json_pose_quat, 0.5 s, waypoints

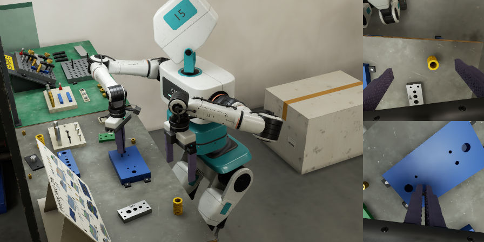R 405 -15 917, 0 0 -100, 83 55 0, 6. L 351 351 1018, 0 0 -100, 0 100 0, 128. Base. Camera 1066 1481 1994, -47 -73 -51, -84 55 -2
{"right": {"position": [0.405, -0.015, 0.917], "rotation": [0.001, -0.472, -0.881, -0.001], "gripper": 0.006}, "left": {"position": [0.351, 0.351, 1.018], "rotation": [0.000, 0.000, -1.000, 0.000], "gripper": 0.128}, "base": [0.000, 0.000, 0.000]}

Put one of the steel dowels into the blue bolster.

{"right": {"position": [0.405, -0.014, 0.901], "rotation": [0.000, -0.472, -0.881, 0.000], "gripper": 0.000}, "base": [0.000, 0.000, 0.001]}
